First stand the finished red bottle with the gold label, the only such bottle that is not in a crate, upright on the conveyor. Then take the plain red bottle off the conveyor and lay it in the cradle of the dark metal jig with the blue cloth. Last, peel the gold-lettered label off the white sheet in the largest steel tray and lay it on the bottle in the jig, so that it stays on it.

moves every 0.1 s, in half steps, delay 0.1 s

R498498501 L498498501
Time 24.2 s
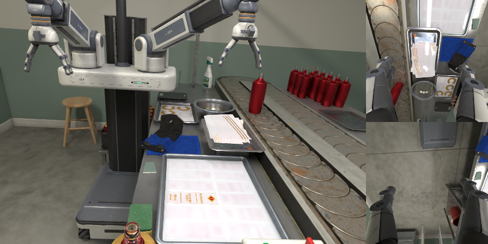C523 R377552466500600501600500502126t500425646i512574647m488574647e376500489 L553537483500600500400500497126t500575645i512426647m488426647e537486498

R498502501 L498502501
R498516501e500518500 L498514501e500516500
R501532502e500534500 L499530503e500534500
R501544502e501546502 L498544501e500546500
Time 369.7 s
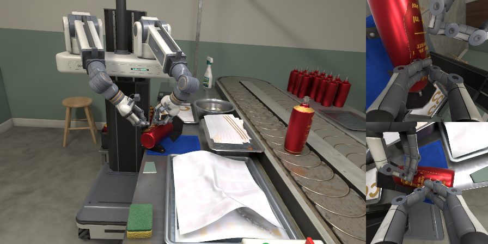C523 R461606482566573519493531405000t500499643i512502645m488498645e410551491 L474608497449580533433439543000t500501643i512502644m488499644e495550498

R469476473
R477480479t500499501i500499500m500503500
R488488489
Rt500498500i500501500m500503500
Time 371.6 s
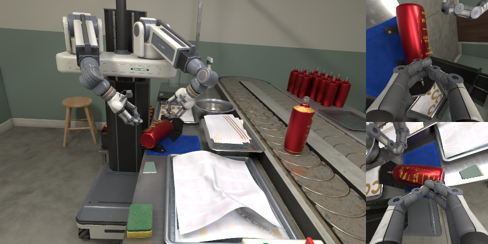C523 R456602477566573519493531405000t500495643i512503646m488504646e406548487 L487597495438575525437434541000t500501643i512501644m488499644e511544499

Lt500490493i500507496m500507496
Lt500496497i500502499m500502499
Rm500499500 Lt500502500i500498501m500498501
Lt500503501i500497501m500497501
R501498503t500500501m500498500 L502498501t500503501i500497501
R513500518503500506500 L518492500500500496500m500498501
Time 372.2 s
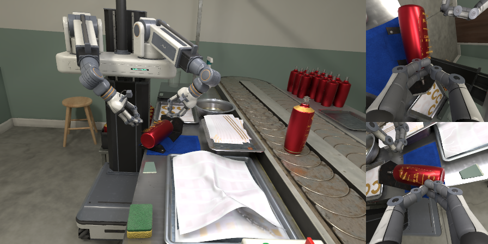C523 R456602477566573519493531405000t500494643i512503646m488505646e407548488 L488597495438574524437434541000t500504643i512499645m488496645e512544499

R525504538507500513500t500501500i500499500 L536486501499502488500
R533506549508502515500 L558480501498502483500
R538506553510502516500m500498499 L572476501497502480500t500502500i500497501
R538504553510502516500 L578472502496504478500
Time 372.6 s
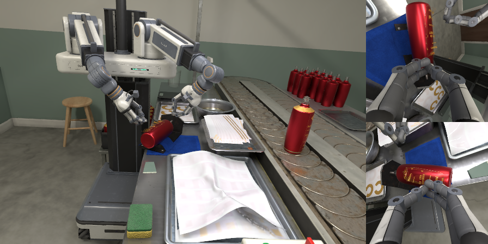C523 R461604485560577522489535407000t500494643i512503646m488504647e415547493 L497595495445580524432440542000t500505643i512498645m488495646e517539499

R533506549508502515500 L579472500497504476500
R525508538505500512500 L574474500499504477500
R520510526503500506500t500501500 L567478501498504478500m500501500
R516512517m500498500 L551482502498502483500
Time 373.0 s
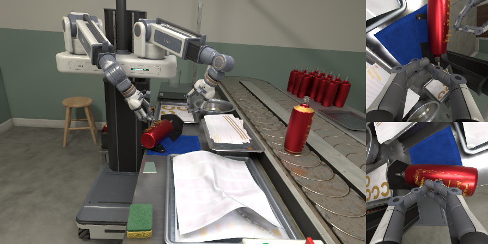C523 R468606494551582526485538409000t500494643i512503646m488504646e423547498 L514590495459588523424453545000t500506643i512496646m488495646e523531499

R513514514502500501500 L533486501498502490500t500492496i500507497m500507497
R512514511t500505498i500496498m500492498 L517492502t500483491i500514493m500514493
R511512510t500513494i500490495m500486494 L506496501501500498500t500482489i500515492m500515492
R505504512t500519490i500485492m500481491 L500498500501500498500t500490494i500509495m500509495
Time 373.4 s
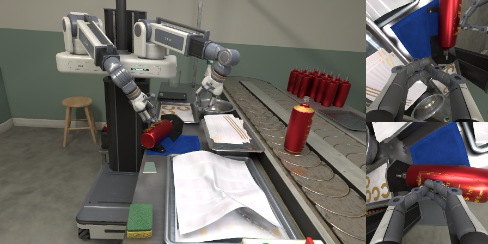C523 R471609497551582526485539409000t500495644i512502646m488502647e426549499 L521588495465591523422458547000t500502642i512498645m488498645e525529499

R503498515 Lt500497498i500503498m500504498
R504496518 L497498501t500503502i500498501m500498501
R505498521t500517491i500487493 Lt500504502i500497502m500497501
R505498521 Li500498501
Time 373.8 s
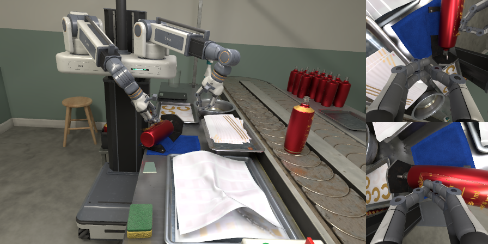C523 R472609500551582526485539409000t500498643i512501645m488500646e426549502 L521588495465591523422458547000t500504642i512497646m488497646e525529499

R505498521
R506498519
R507498517t500515492i500489494m500486492 Lt500497499i500503499m500503499
R505500512t500512494i500491495m500488494 Lt500487493i500511495m500511495
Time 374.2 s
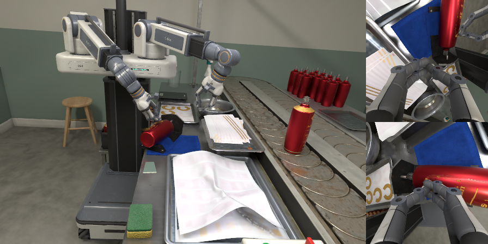C523 R474609504551582526485539409000t500498643i512501645m488500646e427549506 L521588495465591523422458547000t500506643i512495646m488495646e525529499

Rt500514493i500489495m500486493 Lt500479487i500518490m500517491
R495488506504498502500t500516491i500487493m500485491 Lt500485491i500513493m500512493
R490474506506498505500t500517490m500484491 Lt500493496i500506497m500506497
R484468496506500505500 Lt500501500i500501500m500501500
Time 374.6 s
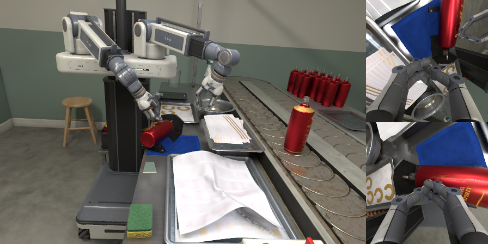C523 R474608505550582528485540410000t500499644i512502646m488500647e428547506 L521588495465591523422458547000t500502641i512499645m488498644e525529499

R478466482504500505500m500484491 Lt500505502i500497501m500497501
R471464460500502504500
R467460447498504504500 Lm500498501
R463458438496504503500t500498501i500501500m500502499
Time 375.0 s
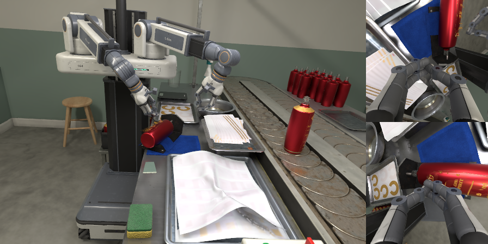C523 R469601500547583529482541410000t500499643i512502646m488500646e424541500 L521588495465591523422458547000t500505643i512496646m488496646e525529499

R461456437495504502500t500497501i500502501m500503500
R463458438495504502500t500497501 Lt500492496i500507497m500507497
R464460443496504503500 Lt500483491i500514493m500515493
R472468454496504503500t500499500 Lt500480487i500517490m500517490
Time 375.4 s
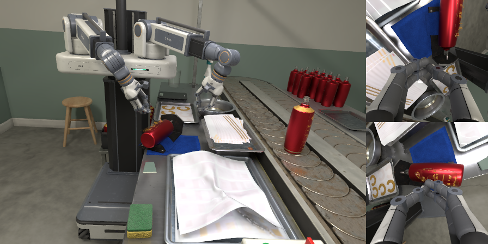C523 R461592486547585525479538410000t500497644i512504647m488504647e419534491 L521588495465591523422458547000t500504642i512497645m488497645e525529499

R481476467 Lt500487492i500511494m500511494
R490488486 Lt500494497i500506498m500505497
R496494495499500502500i500499499 Lt500501500i500500501m500500501
Lt500505503i500497502m500497502
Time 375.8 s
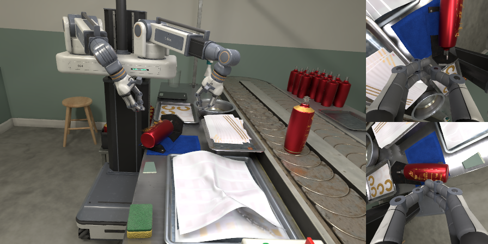C523 R457588480546586523478537410000t500497644i512504647m488504647e417531488 L521588495465591523422458547000t500502641i512498645m488498645e525529499

Lt500505502
Rt500501500m500499499 Lm500498500
Rt500500499
Rt500499500 Lt500501500
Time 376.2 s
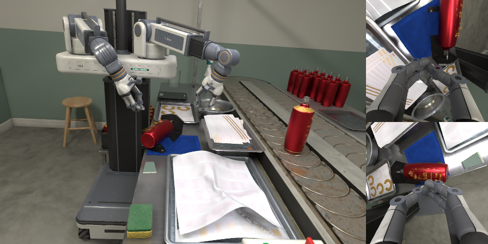C523 R457588480546586523477536410000t500497644i512504646m488504646e417531488 L521588495465591523422458547000t500507643i512496647m488495646e525529499

R488494496499500502500t500495501i500504501m500504500 L502492501499500497500t500504502i500496501m500496501
R472486485498502504500t500479504i500521503m500520503 L509484500497500494500t500519503i500480502m500481502
R457480478497502505500t500463503i500536502m500536502 L513478500496500491500t500533502i500471501m500469501
R452478475496502507500t500467500i500529500m500529500 L513476500496500491500t500532500i500470500m500468500
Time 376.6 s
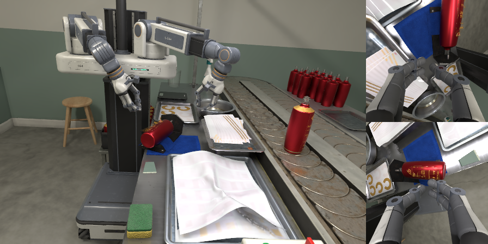C523 R452586477544587522476535409027t500477647i512521649m488521649e414529487 L523585495469593521420462547028t500524646i512480648m488479648e525526500

R450476474496502507500t500478498i500523498m500523498 L513476500496500491500i500476498m500478499
R452476475496502507500i500512498 L513478500496500491500
R450476474498500508500 L513476500496500491500t500503500i500493499
R451476472498500508500t500499500 L513476500496500491500
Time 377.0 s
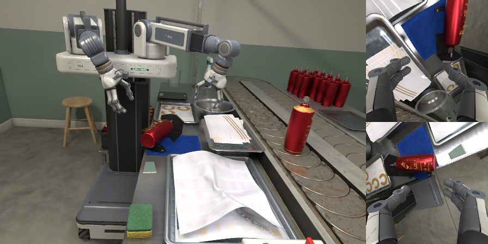C523 R442582472539590519473532409071t500456645i512543647m488543647e408524483 L526581494475595518418469548070t500545645i512457647m488458647e524522501

R451476472496502507500i500500499m500500499 L514478498496500491500t500500501i500500499
R452476475496502507500i500499500 L516478499496500491500i500501500
R452478475496502507500 L513478500496500491500t500499500
R453476473496502507500 L511480501497500492500
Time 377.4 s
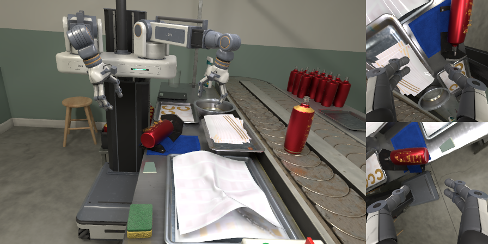C523 R432577466535592517470528409071t500455645i512543646m488543646e402519480 L529577494481597515416476549070t500545646i512457647m488457647e524517502

R456478477498502508500 L507484499498500495500
R461482480498502508500
R473488486
L499498502
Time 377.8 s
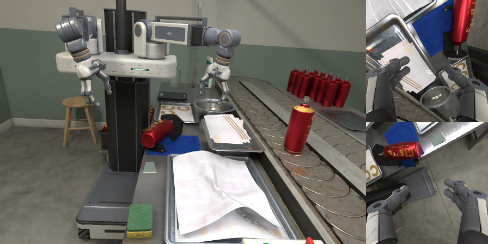C523 R424574461531594515468525409071t500455645i512543647m488543646e398516477 L531575494483598514416478549069t500544646i512457647m488457647e524516503

hold
hold
R499498502 L499498502
hold
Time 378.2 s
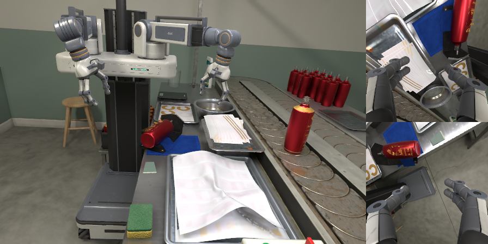C523 R424574461531594515468525409071t500455645i512543647m488543646e398516476 L531575494483597515416478549069t500544646i512457647m488457647e524516503

hold
hold
hold
hold
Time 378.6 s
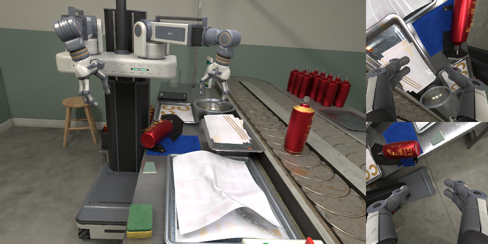C523 R424574461531594515468525409071t500455645i512543647m488543646e398516476 L531575494483597515416478549069t500544646i512457647m488457647e524516503

done
